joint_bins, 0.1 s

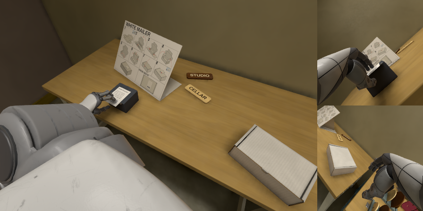R joints 5 83 -6 134 78 -43 9, 524 -332 238, 19 17 -97, 74 62 26, 75, tips 11 5 134, 25 96 135, 7 97 135, -12 97 131. L joints -44 8 49 127 104 -35 -70, 249 582 77, 73 22 -65, -66 -3 -75, 33, tips 14 -25 134, 26 -74 135, 7 -75 135, -11 -43 71. Torso joints 778. Base. Head 49 49. Camera 102 58 634, 42 49 -76, 76 -65 0

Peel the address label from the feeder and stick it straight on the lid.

128 128 128 128 128 128 128 184 128 128 128 128 128 128 128 128 128 128 128 128 128 128 127 128 128 129 128 64 129 127 128 128 129 128 128 129 128 128 128 128 129 128 128 128 128 128
